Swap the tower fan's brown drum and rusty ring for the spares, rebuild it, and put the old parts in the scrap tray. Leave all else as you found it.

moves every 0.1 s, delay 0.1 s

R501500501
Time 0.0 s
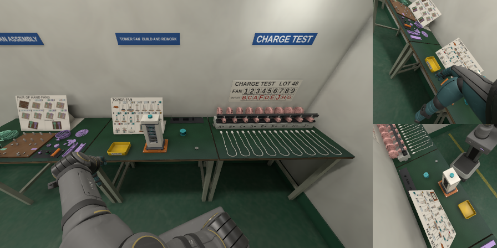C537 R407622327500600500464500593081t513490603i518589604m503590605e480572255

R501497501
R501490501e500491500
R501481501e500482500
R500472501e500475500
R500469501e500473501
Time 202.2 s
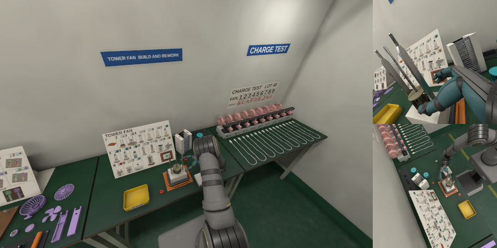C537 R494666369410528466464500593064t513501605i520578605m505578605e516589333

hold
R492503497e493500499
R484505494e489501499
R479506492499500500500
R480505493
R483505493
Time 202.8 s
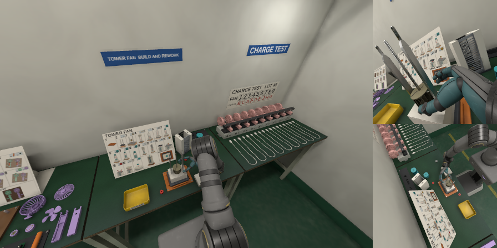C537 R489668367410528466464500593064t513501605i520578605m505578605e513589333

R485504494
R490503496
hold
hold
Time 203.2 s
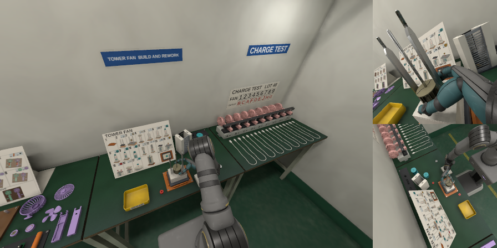C537 R485669365410528466464500593064t513501605i520578605m505578605e511589332

hold
Rt500501500i500498500m500497500
Rt500504500i500495500m500495500
Rm500495500
Rt500504500i500495500m500495500
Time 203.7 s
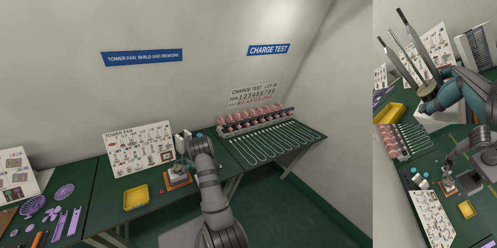C537 R484669365410528466464500593059t513503605i520575605m505574605e511589332

Rt500504500i500495500m500495500
Ri500495500m500495500
Rt500503500i500495500m500495500
Rt500504500i500495500m500495500
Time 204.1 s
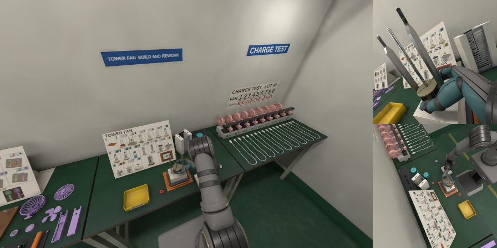C537 R484669365410528466464500593048t513507605i520568605m505568605e511589332

Rt500499500i500495500m500495500
Rt500501500i500499500m500499500
Rt500507500i500499500m500498499
Rt500512499i499497499m500497498
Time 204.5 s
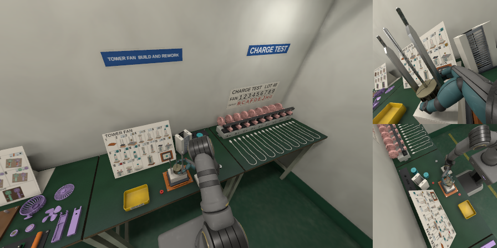C537 R484669365410528466464500593047t513506605i520566606m505566606e511589332

R500498500t500512499i499496499m500496498
R500491500t500512499i499494499m500494499
R500481500m500493499
R501467500t501511499
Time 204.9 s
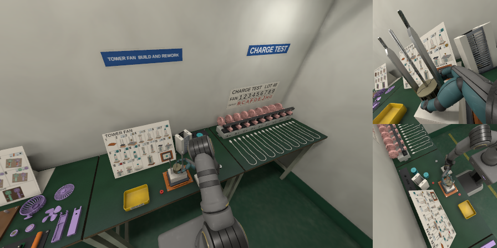C537 R484666365410528466464500593045t513509605i520566605m505566605e511587331

R501456500
R501449500
R500446500e500463470
R500445500
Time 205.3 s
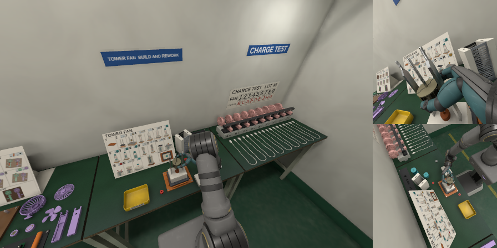C537 R484653365410528466465500594045t513508605i520566605m505566605e512578325

R500445500
R501445500
R501447500
R503454500
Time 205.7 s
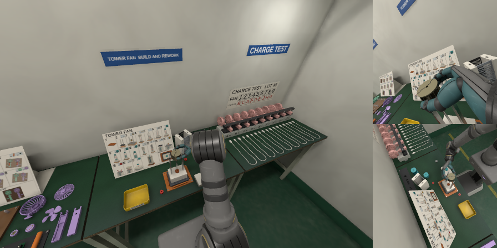C537 R485631365410528466465500593045t513508605i520566605m505566605e514563310

R506463498500500501500
R519473492500502501500
R533483486500504501500
R543501487500505500500
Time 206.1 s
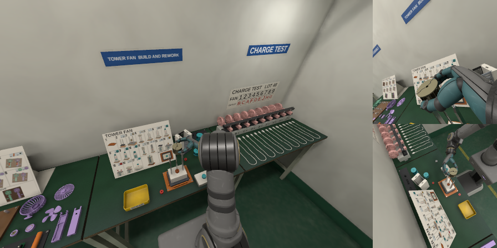C537 R488621363410528467466500594045t513508605i520566605m505566605e517558303

R543520494500505500500
R537540504500505500500
R529554512500505500500e499535553
R521562516500504500500e500544557
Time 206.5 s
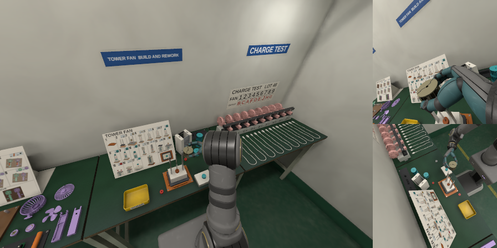C537 R503631362407527474473500596045t513508605i520566605m505566605e520563311

R516565518500503500500e503549553
R513565521500503500500e508552547
R511565523500503500500e510554540
R509564527500504500500e512555534
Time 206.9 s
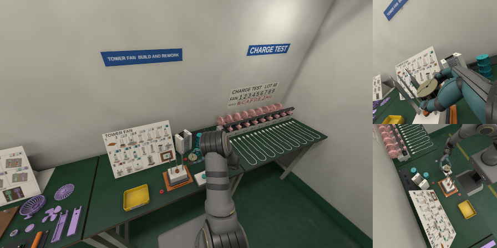C537 R508654369407527477476500597045t513508605i520566605m505566605e522581329

R508563529e513557528
R507561532500504499500e514557522
R507558532500504499500e514555516
R505549526
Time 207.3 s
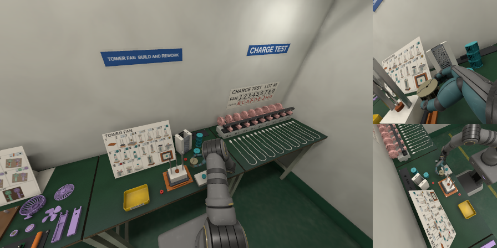C537 R511675380406527480479500598045t513508605i520566605m505566605e527601337

R503537519
R501522511
R500511506
hold
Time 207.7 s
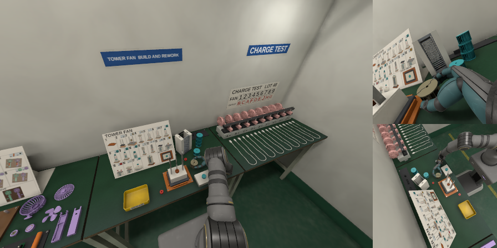C537 R512686385406527481480500598045t513508605i520566605m505566605e530611339

hold
R500500500500501500500
R500499500
hold
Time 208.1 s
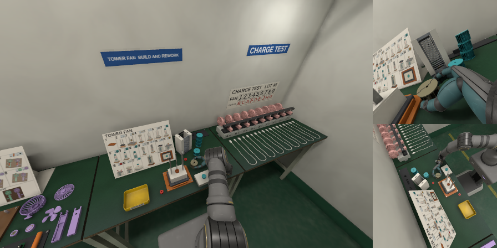C537 R512686385405527482481500598045t513508605i520566605m505566605e530611339

hold
hold
R499504501501500497500
R498507501502500496500
R498510501502500496500
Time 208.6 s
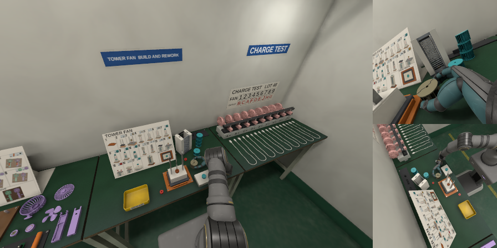C537 R512687385406530482481499598045t513508605i520566605m505566605e529611339

R499509501
R500506501501500499500
R500503500
Rt498512499i500495500m500495500
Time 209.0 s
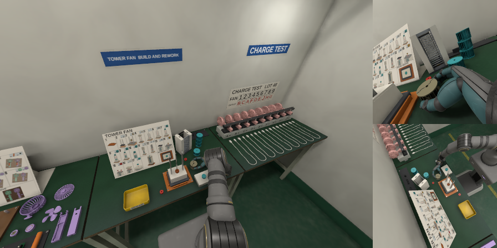C537 R511689385407532483481498598045t514508605i520566605m506566605e529613339

hold
R500501500
Rt498509499i500496499m499496499
Rt499503500i500499500m500499500
Rt500499500i500501500m500501500
Rt500499500i500501500m500501500
Rt500498500i500502500m500502500
Rt500498500i500503500m500503500
Rt499495500i499507500m500507500
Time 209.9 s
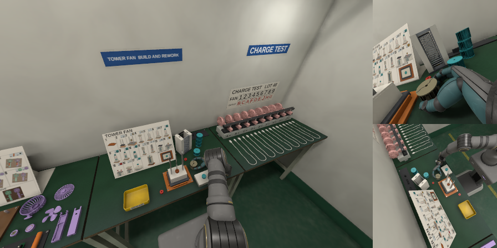C537 R511690385407532483481498598049t515506605i521568605m506568606e529613339

Rt499492500i499510500m500511500
Rt499495500
Rt499498500
Rm500501500
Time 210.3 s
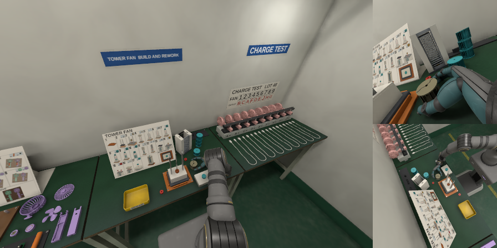C537 R511690385407532483481498598066t513500605i520578605m506579606e529613339

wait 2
R509492502t500505500i500495500m500495500
R518484503t500510500i500489500m500490500
R522477503500499499500t500511500i500488500m500489500
R516475500501498499500t500511500i500490500m500489500
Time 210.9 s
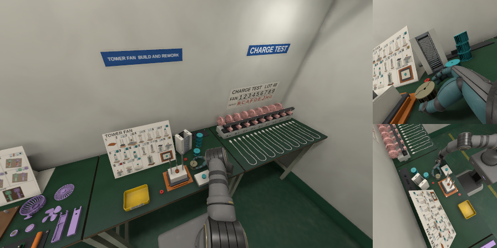C537 R515687386407532483481498598053t513506605i520571605m506572606e530612339

R501472493503496497500t500503500i500495500m500494500e491475497
R483469485505494496500t500503500i500497500m500496500e479469496
R467470477507491494500t499503500
R457475471508489494500t499500500
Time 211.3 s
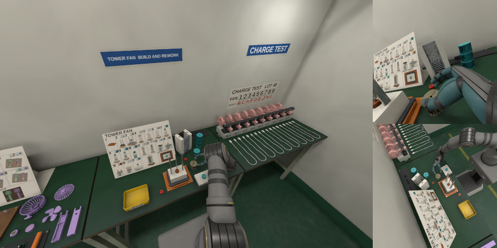C537 R514677383409536480476495597039t513512605i520564605m506564606e528603338

R453478468509488493500t500504499i500497499m500497499
R454481468509488494500t500502500i501500500m500500499
R461486473508489495500i500501500
R471492480506491496500e480485490
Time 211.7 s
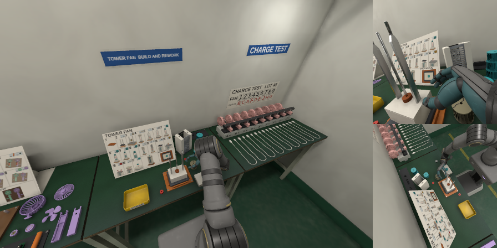C537 R499669372416546473463488592034t513515604i520562605m506562605e518590334

R482497488
hold
R497499498501499500500
R499499500
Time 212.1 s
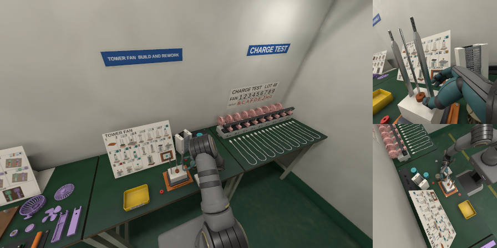C537 R493668368419550470457485589035t513516605i520563605m506563605e513586331

hold
hold
hold
R493504497
R486508495
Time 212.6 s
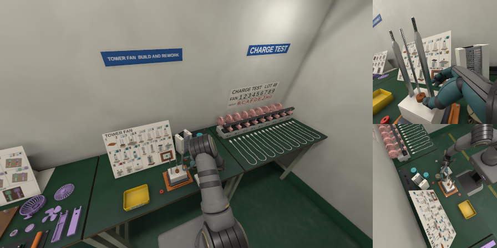C537 R493668368419550470457484589035t513516605i520563605m506563605e512586331

R483510494
R485509495
R488508495499500499500
R489506496
